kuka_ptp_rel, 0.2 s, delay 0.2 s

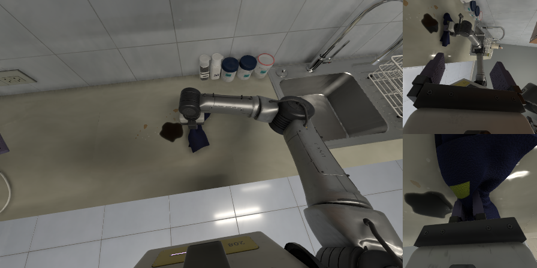R joints 70 18 -84 97 72 -92 85, 481 -9 876, 0 -1 -100, -12 -99 1, 14. L joints 65 92 -21 136 127 -58 70, 323 276 1275, 49 -71 -50, 2 -57 82, 94. Torso joints 309. Base. Camera 216 -8 1432, 36 -5 -93, -14 -99 0

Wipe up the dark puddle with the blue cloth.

R: PTP_REL {A1 0.09, A2 -2.23, A3 0.05, A4 -1.54, A5 -0.08, A6 -0.26, A7 0.62}
R: GRIP(8.1)
L: PTP_REL {A1 0.02, A2 0.16, A3 -0.03, A4 -0.11, A5 0.21, A6 -0.06, A7 -0.24}
